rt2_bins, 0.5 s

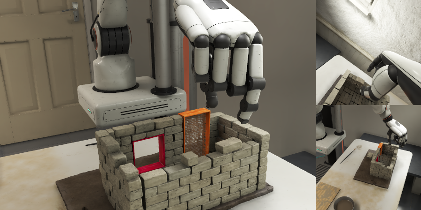R 74 704 188, 1 0 -100, -3 100 0, 39, tips 22 24 176, 22 108 178, 9 61 102, -14 58 88, -31 56 79. Camera 389 1142 362, -38 -87 -31, -91 41 -4

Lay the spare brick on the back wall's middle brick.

0 129 108 157 128 128 128 153 128 125 128 128 132 128 128 128 129 128 127 132 129 128 129
